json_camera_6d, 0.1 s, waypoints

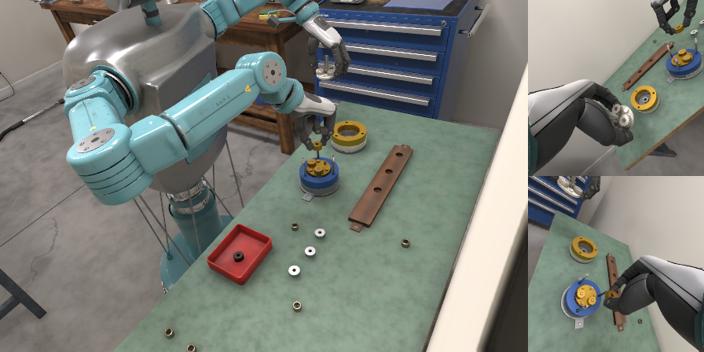R 113 -71 770, 14 75 65, 93 -32 17, 7, tips 16 31 124, 16 61 126, 7 45 62. L 166 -274 950, 14 75 65, -79 -31 54, 48, tips 16 -14 125, 24 -77 125, 7 -77 125. Base. Camera 606, -14 -75 -65
{"right": {"position": [0.113, -0.071, 0.770], "rotation": [-0.333, -0.586, 0.739, 0.933, -0.319, 0.167], "gripper": 0.007, "thumb": [0.016, 0.031, 0.124], "index": [0.016, 0.061, 0.126], "middle": [0.007, 0.045, 0.062]}, "left": {"position": [0.166, -0.274, 0.950], "rotation": [-0.603, 0.585, -0.543, -0.785, -0.312, 0.535], "gripper": 0.048, "thumb": [0.016, -0.014, 0.125], "index": [0.024, -0.077, 0.125], "middle": [0.007, -0.077, 0.125]}, "base": [0.000, 0.000, 0.000]}

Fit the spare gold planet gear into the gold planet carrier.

{"right": {"position": [0.132, -0.080, 0.803], "rotation": [-0.390, -0.567, 0.725, 0.909, -0.360, 0.208], "gripper": 0.000, "thumb": [0.017, 0.043, 0.121], "index": [0.017, 0.051, 0.123], "middle": [0.006, 0.044, 0.063]}, "left": {"position": [0.166, -0.275, 0.950], "rotation": [-0.603, 0.584, -0.543, -0.785, -0.312, 0.536], "gripper": 0.034, "thumb": [0.017, -0.033, 0.121], "index": [0.023, -0.068, 0.124], "middle": [0.006, -0.068, 0.123]}, "base": [0.000, 0.000, 0.000]}
